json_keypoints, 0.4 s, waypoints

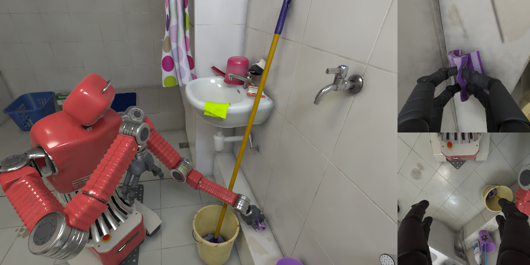R 471 19 690, 0 0 -100, 0 100 0, 126, tips 18 -74 147, 18 74 147, -18 74 147, -18 -74 147. L 780 466 262, 22 49 -84, -64 -58 -51, 3, tips 16 2 145, 18 -17 146, -18 -8 147, -18 10 145. Camera 980 -339 1284, -50 69 -52, 81 59 0
{"right": {"points": [471.1, 19.0, 809.9, 470.9, -53.8, 689.7, 470.9, 92.3, 690.0], "thumb": [18.4, -73.8, 146.7], "index": [18.4, 73.6, 146.7], "middle": [-18.4, 73.6, 146.7], "ring": [-18.4, -73.6, 146.7]}, "left": {"points": [753.4, 406.6, 362.5, 772.8, 459.1, 255.7, 787.5, 472.4, 267.4], "thumb": [16.0, 2.3, 144.7], "index": [18.4, -16.7, 145.6], "middle": [-18.4, -8.1, 147.0], "ring": [-18.4, 10.3, 145.3]}}

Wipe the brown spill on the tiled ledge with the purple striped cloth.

{"right": {"points": [471.1, 20.1, 809.5, 471.1, -53.0, 689.6, 471.0, 93.1, 689.4]}, "left": {"points": [753.3, 407.0, 362.2, 773.5, 460.3, 256.1, 786.2, 471.9, 266.3], "thumb": [18.5, -23.9, 126.7], "index": [18.4, 24.2, 119.9], "middle": [-18.4, 34.0, 114.6], "ring": [-18.4, -28.5, 118.3]}}
